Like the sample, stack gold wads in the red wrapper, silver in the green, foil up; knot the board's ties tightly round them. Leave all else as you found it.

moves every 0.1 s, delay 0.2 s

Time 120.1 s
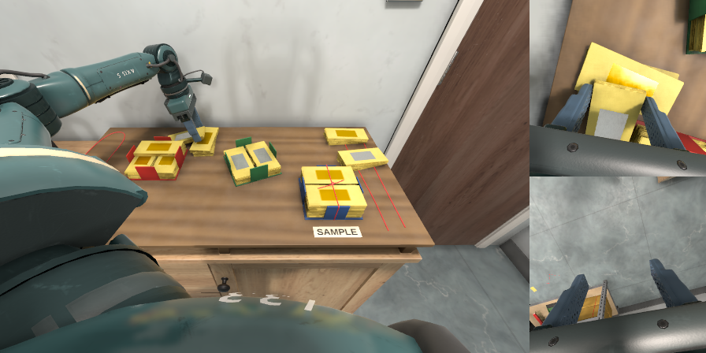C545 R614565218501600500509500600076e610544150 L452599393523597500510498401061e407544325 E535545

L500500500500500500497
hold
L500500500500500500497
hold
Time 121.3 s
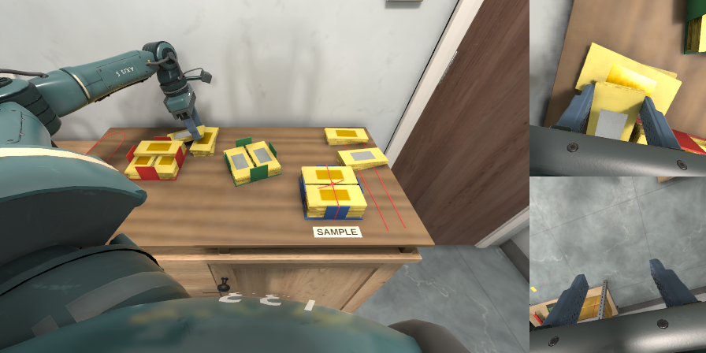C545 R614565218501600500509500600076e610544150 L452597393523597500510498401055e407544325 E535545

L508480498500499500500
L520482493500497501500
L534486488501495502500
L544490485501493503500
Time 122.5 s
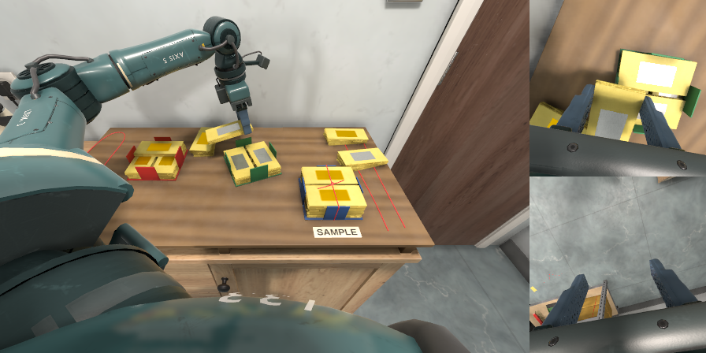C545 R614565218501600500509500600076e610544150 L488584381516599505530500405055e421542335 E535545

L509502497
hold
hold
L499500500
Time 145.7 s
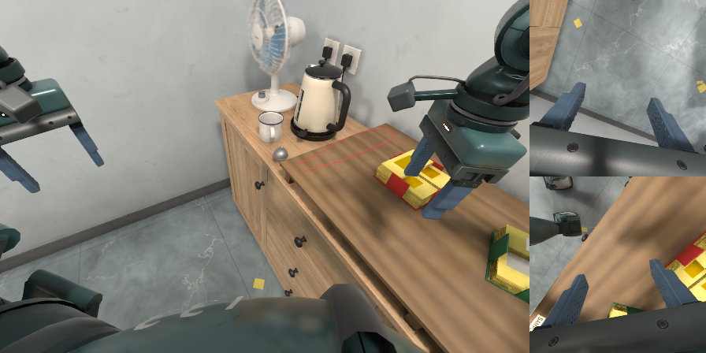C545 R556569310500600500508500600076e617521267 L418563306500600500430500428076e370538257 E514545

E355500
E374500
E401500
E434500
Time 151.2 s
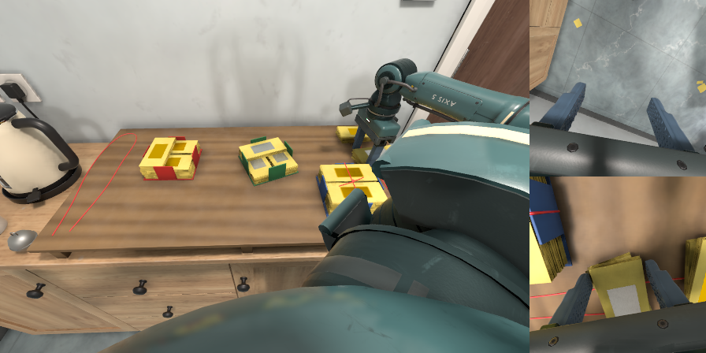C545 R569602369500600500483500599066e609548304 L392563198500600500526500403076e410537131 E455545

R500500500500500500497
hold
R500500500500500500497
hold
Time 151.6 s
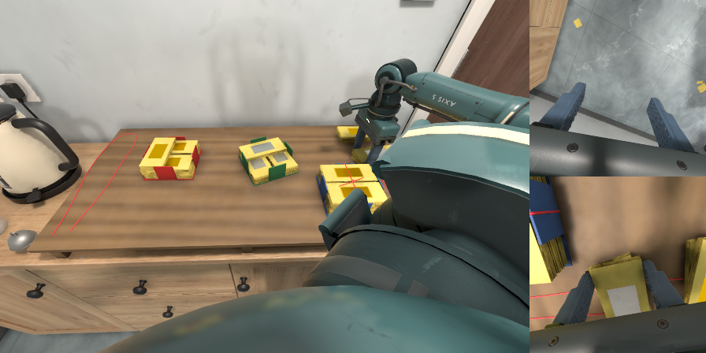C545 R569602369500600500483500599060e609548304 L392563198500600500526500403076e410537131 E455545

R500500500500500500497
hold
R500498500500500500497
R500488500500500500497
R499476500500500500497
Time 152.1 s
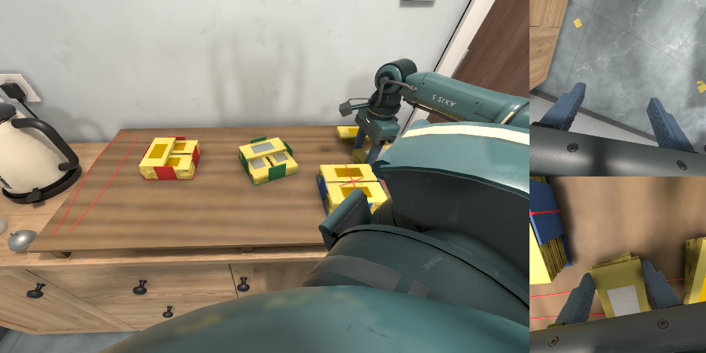C545 R569602369500600500483500599056e609548304 L392563198500600500526500403076e410537131 E455545

R494466499500499500497
R486461497500499500497e496499509
R471470494499498501500e492500516
R458483492499496502497
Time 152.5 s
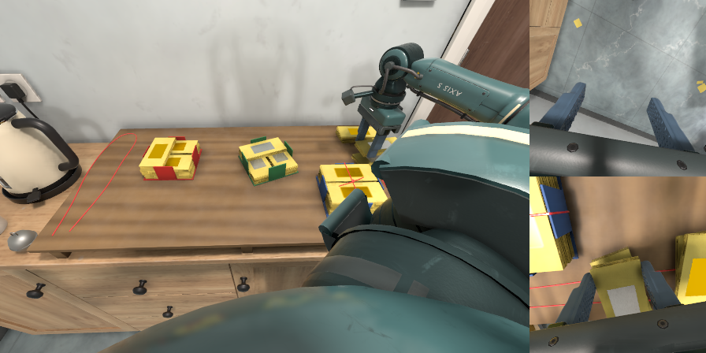C545 R569595369500600500483500599056e608547305 L392563198500600500526500403076e410537131 E455545

R451491491499495502500
R450492491499496503500
R450494491499496503500
R450496491500496503500
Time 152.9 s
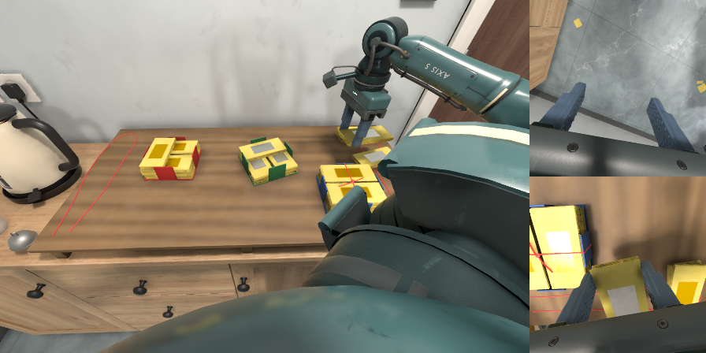C545 R555584366498600499479500598055e604546313 L392563198500600500526500403076e410537131 E455545

R450499491500496503500
R450501491499495503500
R450503491499495503500
R450505491499495503500
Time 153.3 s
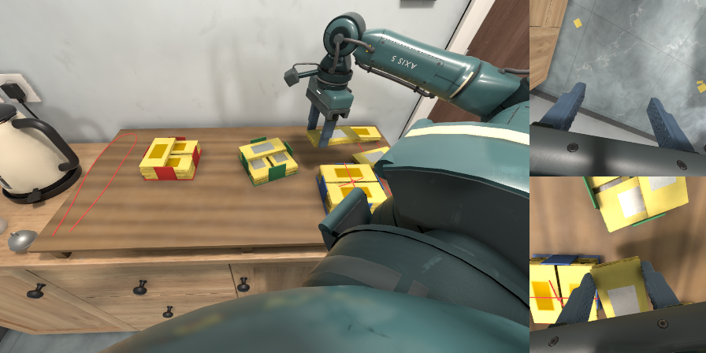C545 R530582362494600498472500596055e597542324 L392563198500600500526500403076e410537131 E455545

R451507490499496503500
R453509491499496502500
R461508493499496502500
R470506495e479494512
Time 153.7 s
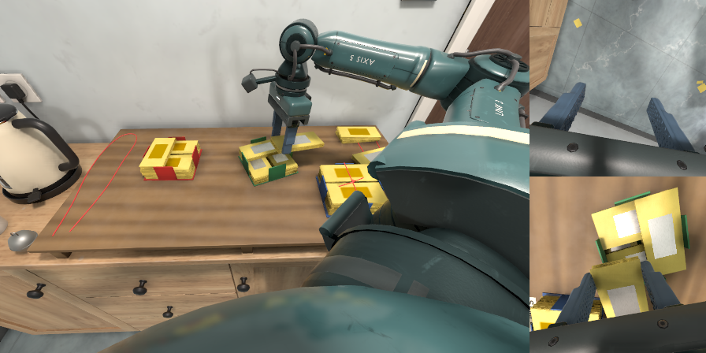C545 R508584357490599496465500594055e584539335 L392563198500600500526500403076e410537131 E455545

R484503497500499502500
hold
hold
hold
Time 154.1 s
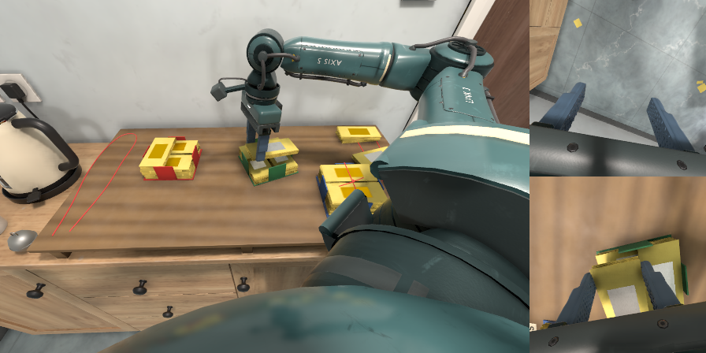C545 R495587355488599495462500592055e575537341 L392563198500600500526500403076e410537131 E455545

R502505499500499500500
R503511497
R503512498
R502511500
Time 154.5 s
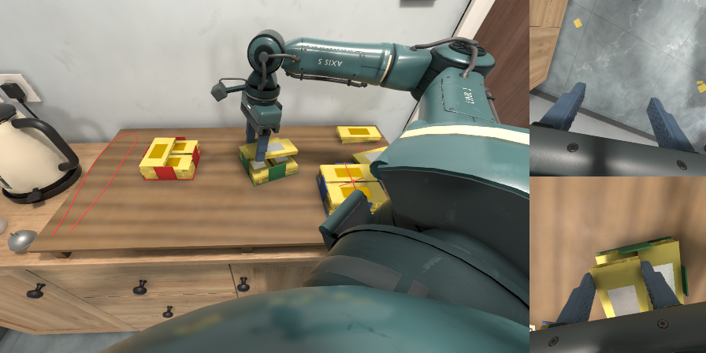C545 R495588355488599495461500592055e575537341 L392563198500600500526500403076e410538131 E455545

R502510500501500499500
R502511500501500498500
R501512500502500496500
R501511500502500495500
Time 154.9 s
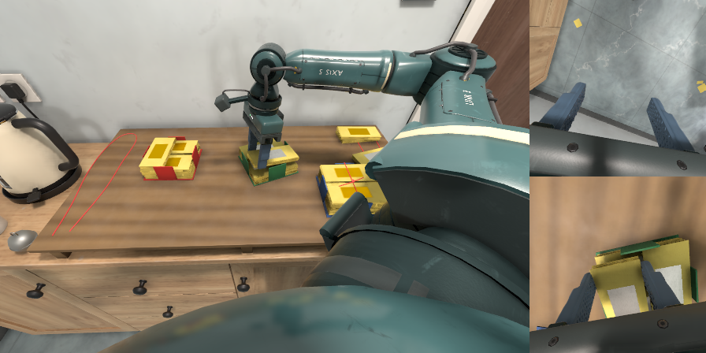C545 R496593354488599495461500592055e576538341 L392563198500600500526500403076e410537131 E455545

R500507500502500496500
R500503500501500498511
hold
hold
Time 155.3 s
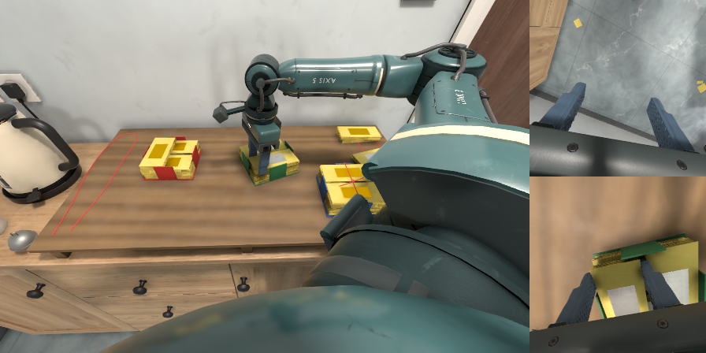C545 R497597354494600498461500592055e574538342 L392563198500600500526500403076e410537131 E455545

hold
hold
hold
R500487500
R504475500500500500510
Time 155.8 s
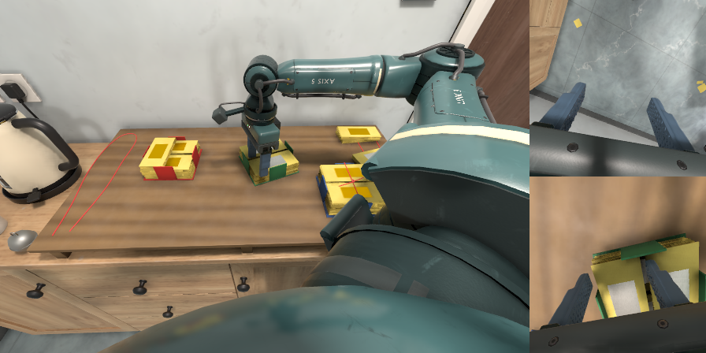C545 R497597354495600498461500592066e574538342 L392563198500600500526500403076e410537131 E455545

R519474503500502500500
R536479507500503499500
R546485510500504499500
R550490510500505499500
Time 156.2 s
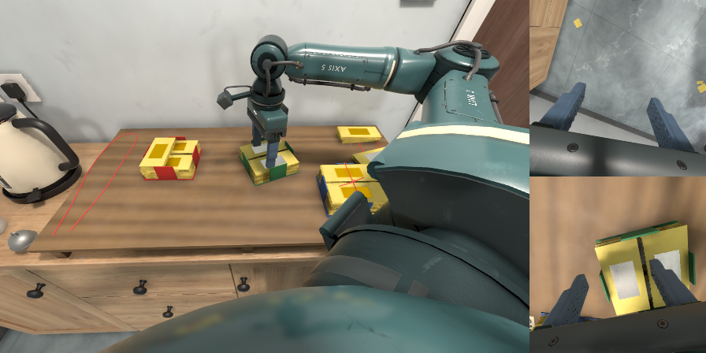C545 R502588355495600498462500593076e577538340 L392563198500600500526500403076e410537131 E455545

R552494510500505499500
R552496511500505498500
R552499511500505498500
R552502511501505498500e523511471
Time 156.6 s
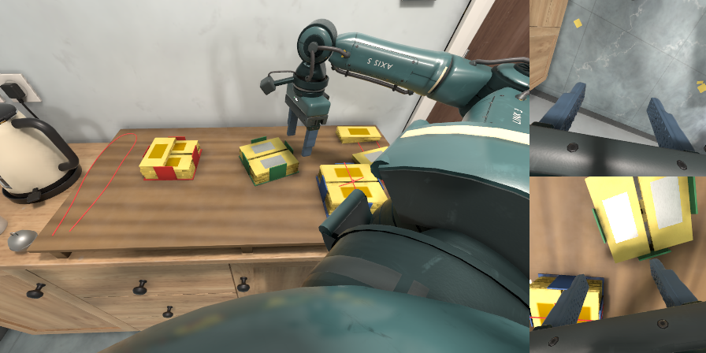C545 R524584360496600499469500595076e592541329 L392563198500600500526500403076e410537131 E455545

R552504510501505498500e519514473
R551506510500504499500e517509474
R550509510500504499500e514506476
R549510510500505498500e512506478
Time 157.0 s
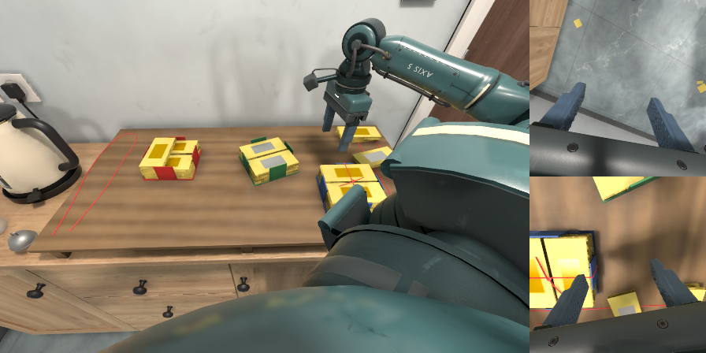C545 R544584364498600500475500597076e602545317 L392563198500600500526500403076e410538131 E455545

R541509509500504498500e508504484
R532508507500503499500
R517504503
hold
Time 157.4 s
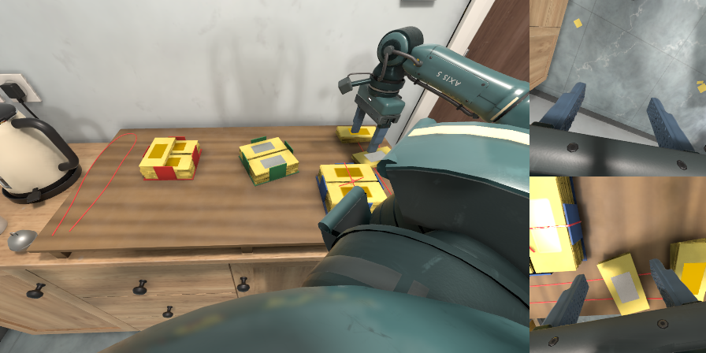C545 R566589368499600499482501598076e607548307 L392563198500600500526500403076e410538131 E455545

R500500500
hold
R500502500500500499497
R500510499500496499500
R500519498501492500500
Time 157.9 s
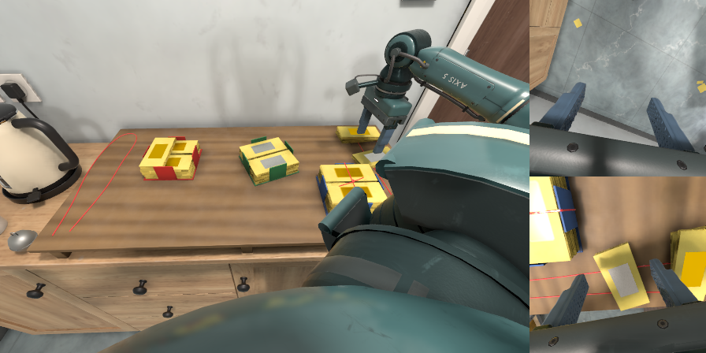C545 R569589369499600499483501599076e608548306 L392563198500600500526500403076e410537131 E455545

R501525497501491500500
R501527497500491500500e502503495
R501524498500493500500e501503497
R501518499e500502499
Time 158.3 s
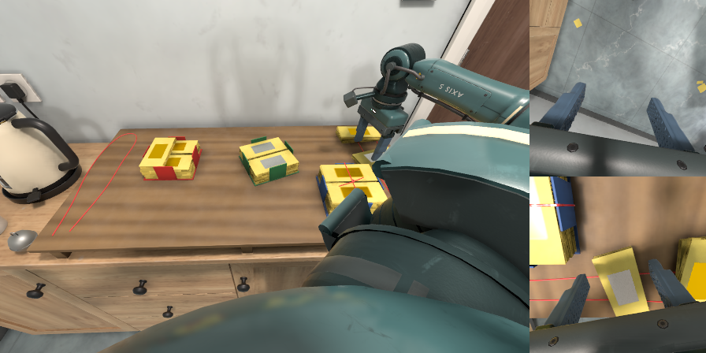C545 R570597368500600500474500596073e609548304 L392563198500600500526500403076e410537131 E455545

R500511499
R500504500500501500497
R500501500
R500500500500500500497
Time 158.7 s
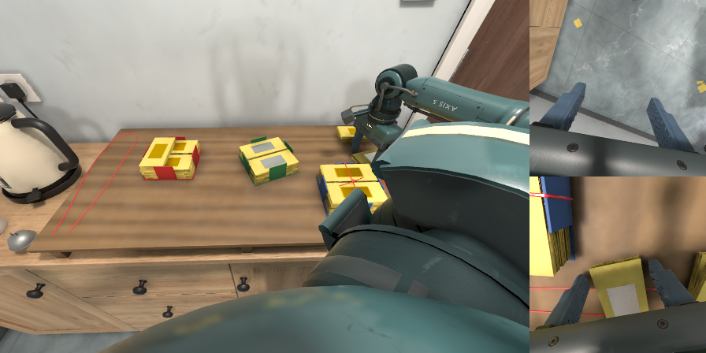C545 R570605367500600500468500595073e609548303 L392563198500600500526500403076e410538131 E455545

R500500500500500500497
hold
R500500500500500500497
hold
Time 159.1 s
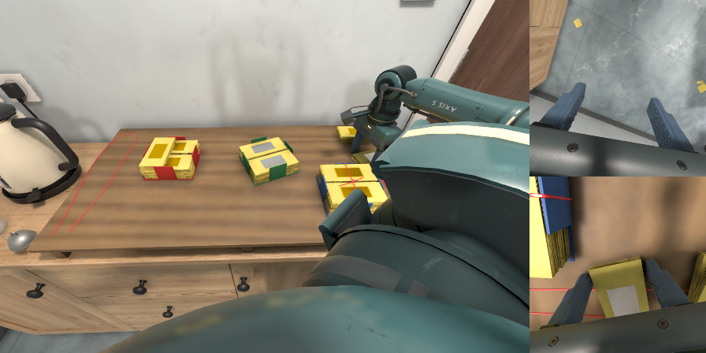C545 R570605367500600500468500595067e609548303 L392563198500600500526500403076e410538131 E455545

R500500500500500500497
hold
R500500500500500500497
hold
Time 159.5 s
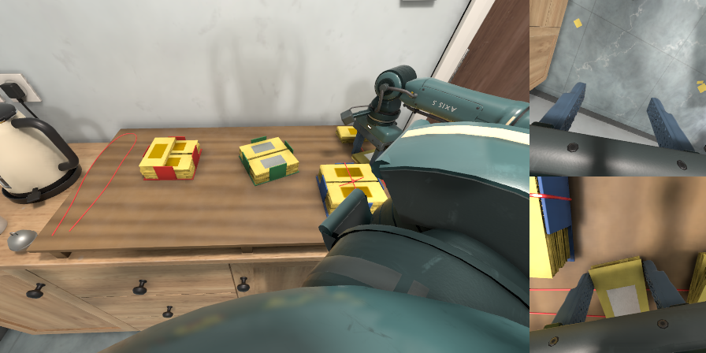C545 R570605367500600500468500595061e609548303 L392563198500600500526500403076e410538131 E455545

R500500500500500500497
hold
R500500500500500500497
hold
R500500500500500500497
R500498500500500500497
R500488500500500500497
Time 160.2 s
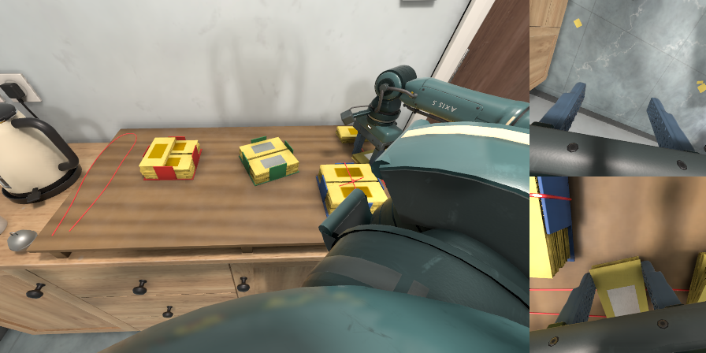C545 R570605367500600500468500595056e609548303 L392563198500600500526500403076e410538131 E455545

R499476500500500500497
R499464500
R496459499500498500497e497502506
R485468497499488501500
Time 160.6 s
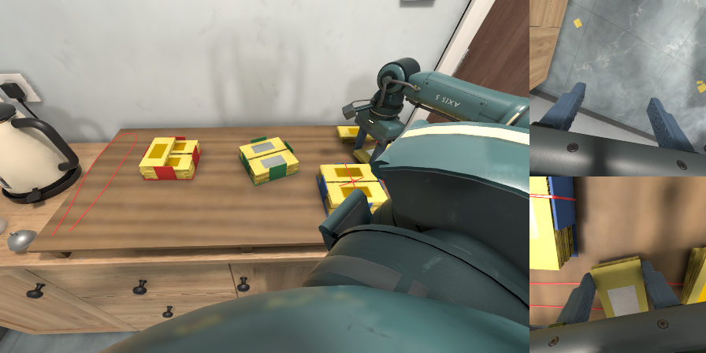C545 R570600367500600500468500595055e609548303 L392563198500600500526500403076e410538131 E455545

R473480496498476501500
R465489495498470501500
R461492493498468502500
R460495493498467502500
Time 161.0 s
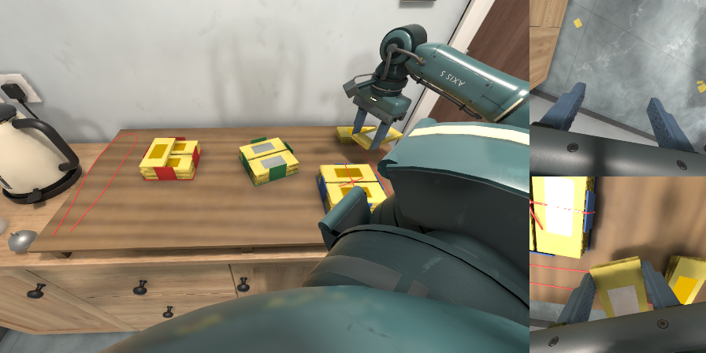C545 R564586366499600499452501588055e607547307 L392563198500600500526500403076e410537131 E455545

R461496494498467502500
R462498494498467501500
R462500493497467501500
R461502493497467501500
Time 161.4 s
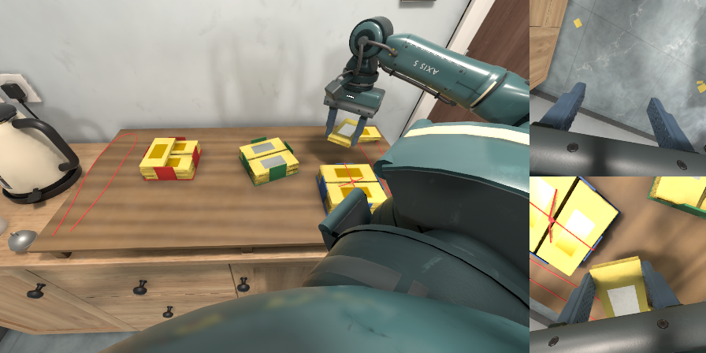C545 R549584364498600495419502559055e602544317 L392563198500600500526500403076e410537131 E455545

R462504494497468501500
R462506494497468500500
R463507494498468500500
R467506494498471500500
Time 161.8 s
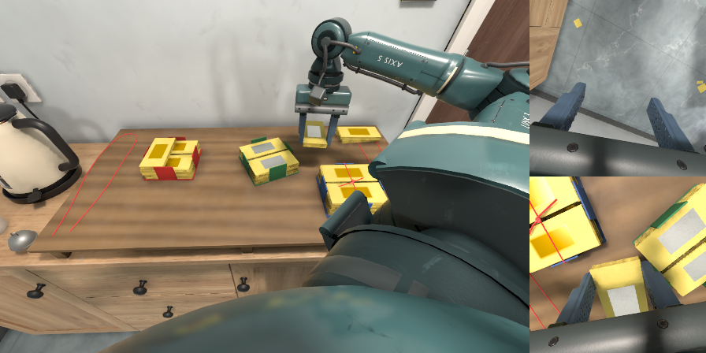C545 R532584361501600491401502513055e593541328 L392563198500600500526500403076e410537131 E455545

R474505495498477500500
R485503498499487500500
hold
R500500500
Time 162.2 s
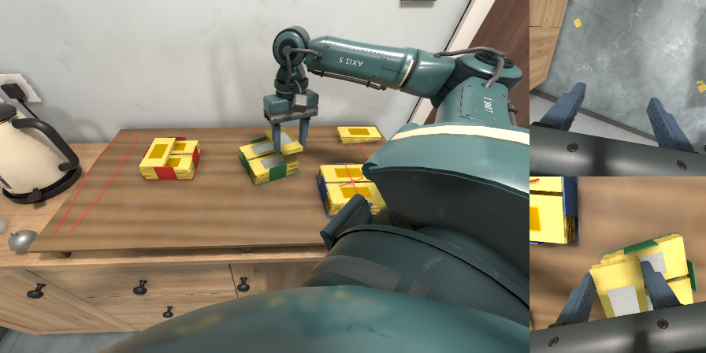C545 R516587358506599488407502464055e582539337 L392563198500600500526500403076e410538131 E455545

hold
R500501500500500500500
R501506501500499501500
R502510502499499501500
